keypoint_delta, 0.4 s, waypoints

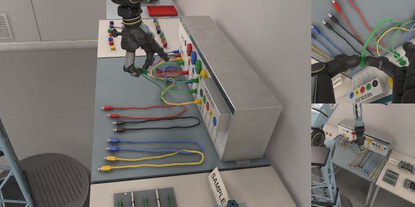R -29 508 836, 19 98 1, 56 -11 82, 9, tips 0 -18 157, 30 95 176, 0 14 160, -30 107 171. Camera 1566, 2 62 79, 100 -3 0

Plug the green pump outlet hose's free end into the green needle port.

R553513420560484540524485532t500522485i500500500m500465472r500501500
